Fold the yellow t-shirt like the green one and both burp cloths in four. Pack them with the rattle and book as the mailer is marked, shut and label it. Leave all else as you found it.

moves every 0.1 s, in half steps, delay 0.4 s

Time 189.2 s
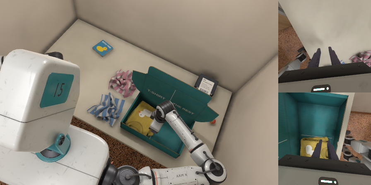C561 R553775343500600500445500416023e589698278 L435775400506600507564491577035e360699373

R488502499500538500500e500496507
R490502500500536500500
R490500500500536500500
R488502499500538500500
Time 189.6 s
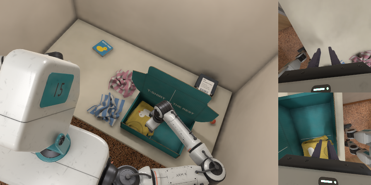C561 R550775343500600500424500435023e588699279 L435775400506600507564491577035e360699373

R488502499500538500503
R491502498500536500500
R491502498499536502500
R490504497499536502500
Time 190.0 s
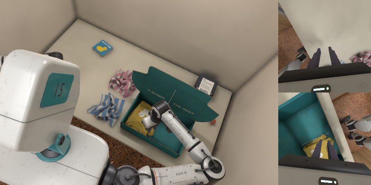C561 R548776343500600500409500459023e588699281 L435775400506600507564491577035e360699373

R490504497500536500500
R490508500500538500500
R490514500500538500500
R491520498500536500500
